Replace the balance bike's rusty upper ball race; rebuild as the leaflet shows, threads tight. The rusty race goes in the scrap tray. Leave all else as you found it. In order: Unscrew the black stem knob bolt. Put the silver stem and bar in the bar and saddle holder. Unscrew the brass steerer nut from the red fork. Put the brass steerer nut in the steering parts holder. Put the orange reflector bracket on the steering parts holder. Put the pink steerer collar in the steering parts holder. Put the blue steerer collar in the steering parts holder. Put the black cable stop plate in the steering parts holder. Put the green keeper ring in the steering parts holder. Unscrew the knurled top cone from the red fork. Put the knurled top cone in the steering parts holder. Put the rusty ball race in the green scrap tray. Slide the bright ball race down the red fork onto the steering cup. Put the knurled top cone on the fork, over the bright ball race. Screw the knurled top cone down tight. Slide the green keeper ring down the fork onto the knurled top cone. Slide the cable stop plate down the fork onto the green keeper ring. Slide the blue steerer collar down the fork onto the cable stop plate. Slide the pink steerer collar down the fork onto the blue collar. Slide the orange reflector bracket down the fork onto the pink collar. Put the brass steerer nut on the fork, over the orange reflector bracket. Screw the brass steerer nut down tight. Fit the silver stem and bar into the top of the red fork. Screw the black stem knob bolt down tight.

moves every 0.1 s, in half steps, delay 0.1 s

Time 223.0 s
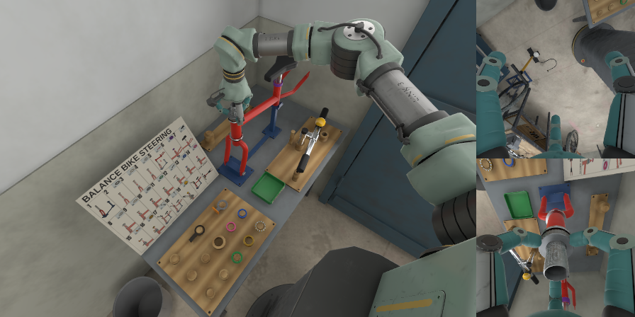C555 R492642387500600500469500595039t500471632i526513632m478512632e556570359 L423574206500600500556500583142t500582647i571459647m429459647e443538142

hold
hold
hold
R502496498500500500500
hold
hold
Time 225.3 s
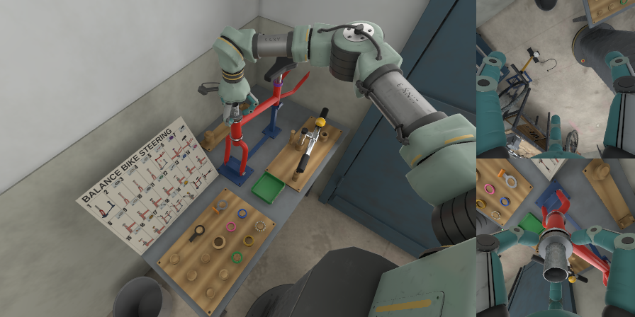C555 R491642386500600500539500592048t500467633i530515633m474516633e557571359 L423574206500600500556500583142t500582647i571459647m429459647e443538142

R502496500500630500500i499501500m498501500
R502498498500628500500
R502498498500628500500
R502498498500628500500
R502498498500630500500t500501500i499500500
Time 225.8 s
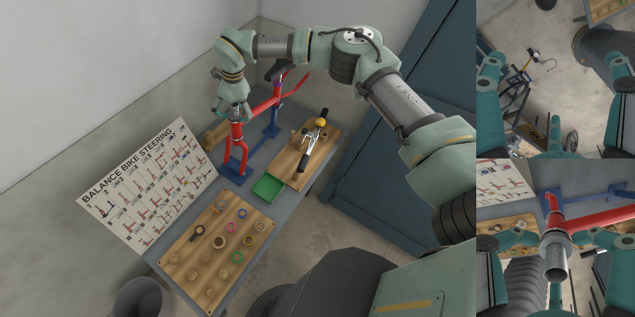C555 R491642386500600500599500511049t500467633i529516633m472516633e557573360 L422574206500600500556500583142t500582647i571459647m429459647e443538142

R504496499500630500500
R504498497498630500500
R502498498500630500500
R502498498500630500500
R502496498500630500500
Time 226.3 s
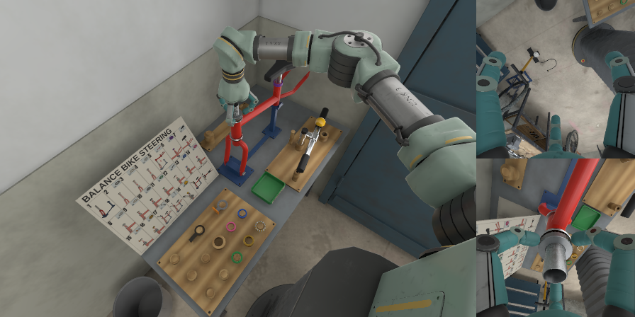C555 R491642386500600500565500424048t500468633i528516633m472516633e557575360 L423574206500600500556500583142t500582647i571459647m429459647e443538142

R502496498500628500500
R504498497500628500500
R504498497500628500500
R502498498500630500500
R502496498498630500500
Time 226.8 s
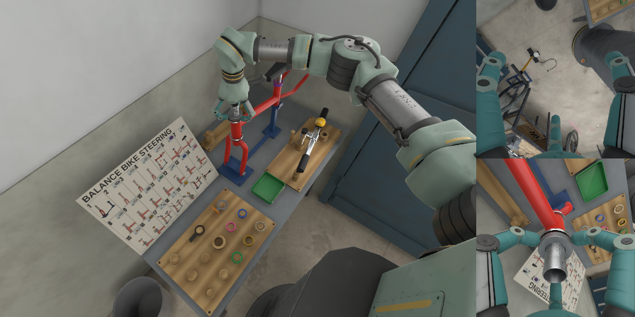C555 R491642386500600500475500403048t500468633i528516633m472516633e558578360 L423574206500600500556500583142t500582647i571459647m429459647e443538142

R502496500498630500500
R502498500500630500500
R502498498500630500500
R502498498500628500500
R504498497500628500500
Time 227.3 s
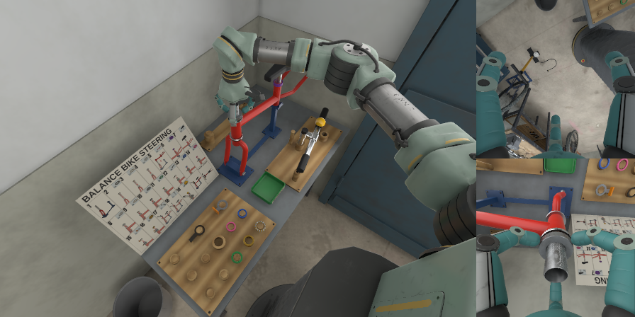C555 R491642386500600500406500466048t500468633i528516633m472516633e557581360 L423574206500600500556500583142t500582647i571459647m429459647e443538142

R504496497500622500500t500503500i496498500m504497500
R502496498500592500500t500504500
R502498498500554500500m504497500
R502498498500518500500i495498500m499500500
R502498498500494500500t500499500i495498498m504498498
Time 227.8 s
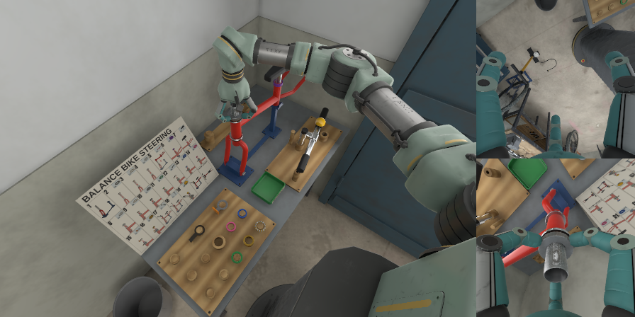C555 R491642386500600500406500533043t500471633i526514633m474515633e557584359 L423574206500600500556500583142t500582647i571459647m429459647e443538142

R502496498500462500500t500505497i488494493m511494494
R502496500500434500500t500509495i485491490m517491490
R504496497500402500500t500511495i484490490m518491490
R504496497500384502500t500512495i483490489m518491489
R504496497500372502500t500512494i482489488m519490488
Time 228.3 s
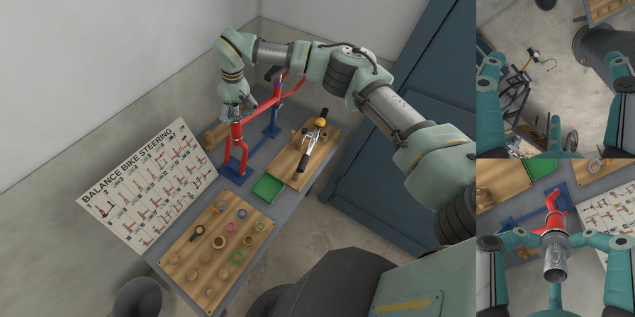C555 R491642386500600500400500494039t500472632i523513632m476513632e557583359 L422574206500600500556500583142t500582647i571459647m429459647e443538142

R504496497500368502500
R504496497500366500500
R504496497500366500500
R504496497500366502500
R504496497500368502500
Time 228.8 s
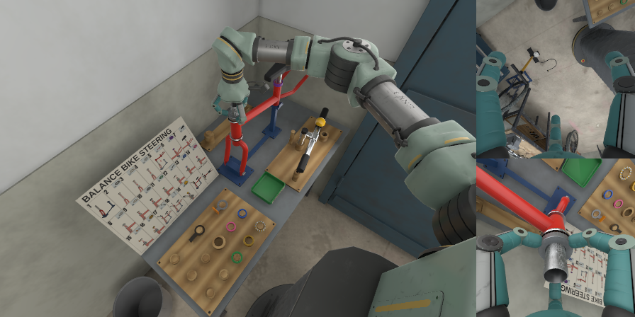C555 R491642386500600500442500419039t500472632i523513632m475513632e557579360 L422574206500600500556500583142t500582647i571459647m429459647e443538142

R504496497500368502500
R504496497500368500500
R504496497500366500500
R502496498500366500500
R502496498500366500500
